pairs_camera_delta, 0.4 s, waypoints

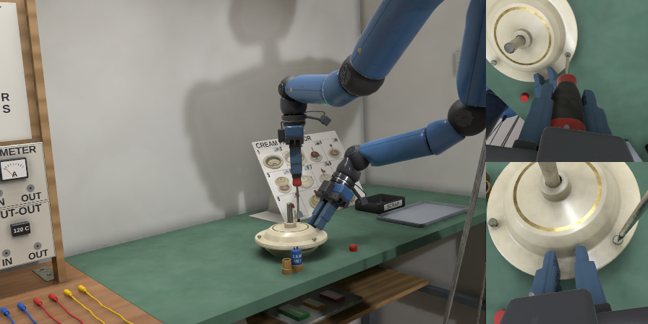R 205 170 1433, -55 81 -20, -46 -9 88, 19. L 150 18 1453, 6 99 13, 13 -14 98, 30. Base. Camera 438, -6 -99 -14

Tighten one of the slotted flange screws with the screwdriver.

R: position x=+1 y=+4 z=+0 rotation rx=+0.0 ry=+0.0 rz=-0.4 grip=+1 | L: position x=-1 y=+6 z=+1 rotation rx=+0.4 ry=+5.7 rz=+0.8 grip=-30
